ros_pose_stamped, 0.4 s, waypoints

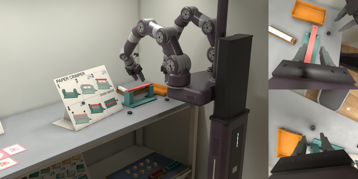R 405 -158 123, 1 1 -100, -53 85 0, 47. L 512 -1 163, 2 -58 -81, -100 -7 3, 47. Base. Camera -997 1594 777, 67 -68 -30, -72 -70 0
right_pose: {position: {x: 0.4046, y: -0.1576, z: 0.1233}, orientation: {x: -0.276, y: 0.961, z: 0.003, w: 0.004}}
right_gripper: {position: 0.0468}
left_pose: {position: {x: 0.5116, y: -0.0009, z: 0.1630}, orientation: {x: 0.700, y: -0.645, z: 0.213, w: 0.219}}
left_gripper: {position: 0.0469}
base: {forward: 0.0000, left: 0.0000, turn_left: 0.000}

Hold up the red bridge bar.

right_pose: {position: {x: 0.4050, y: -0.1574, z: 0.1228}, orientation: {x: 0.151, y: 0.988, z: 0.004, w: 0.001}}
left_pose: {position: {x: 0.5189, y: -0.0154, z: 0.1483}, orientation: {x: 0.663, y: -0.666, z: 0.240, w: 0.242}}
